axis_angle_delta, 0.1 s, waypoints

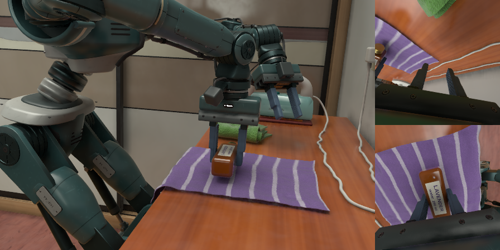R 435 -228 757, 0 0 -100, -100 -3 0, 40. L 540 -19 814, 36 -45 -82, 80 61 1, 42. Base. Camera 546 -934 993, -26 94 -24, 96 27 4

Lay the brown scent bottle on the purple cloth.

right position: 0.0 0.2 -1.3; rotation: 0.76 -0.64 0.10 0.1; gripper: 0.0
left position: 0.0 0.0 0.0
base: 0.0 0.1 0.0
